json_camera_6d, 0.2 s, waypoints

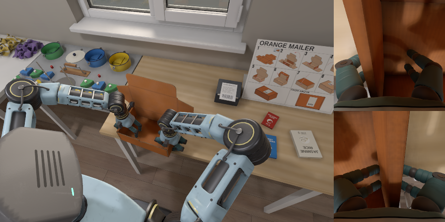R 19 160 886, 5 56 83, 92 30 -26, 30, tips 19 -23 109, 19 23 109, -19 23 109, -19 -23 109. L -182 95 943, 10 59 80, 92 25 -30, 71, tips 19 44 129, 19 -43 129, -19 -43 129, -19 43 129. Base. Camera 821, -7 -58 -81
{"right": {"position": [0.019, 0.160, 0.886], "rotation": [0.394, -0.772, 0.499, 0.918, 0.300, -0.260], "gripper": 0.030, "thumb": [0.019, -0.023, 0.109], "index": [0.019, 0.023, 0.109], "middle": [-0.019, 0.023, 0.109], "ring": [-0.019, -0.023, 0.109]}, "left": {"position": [-0.182, 0.095, 0.943], "rotation": [0.379, -0.769, 0.515, 0.920, 0.254, -0.298], "gripper": 0.071, "thumb": [0.019, 0.044, 0.129], "index": [0.019, -0.043, 0.129], "middle": [-0.019, -0.043, 0.129], "ring": [-0.019, 0.043, 0.129]}, "base": [0.000, 0.000, 0.000]}

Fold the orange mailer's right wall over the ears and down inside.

{"right": {"position": [0.023, 0.159, 0.886], "rotation": [0.385, -0.783, 0.488, 0.923, 0.318, -0.218], "gripper": 0.030, "thumb": [0.019, -0.023, 0.109], "index": [0.019, 0.023, 0.110], "middle": [-0.019, 0.023, 0.110], "ring": [-0.019, -0.022, 0.109]}, "left": {"position": [-0.182, 0.101, 0.951], "rotation": [0.377, -0.770, 0.514, 0.924, 0.272, -0.270], "gripper": 0.068, "thumb": [0.019, 0.041, 0.130], "index": [0.019, -0.044, 0.129], "middle": [-0.019, -0.043, 0.129], "ring": [-0.019, 0.048, 0.130]}, "base": [0.000, 0.000, 0.000]}
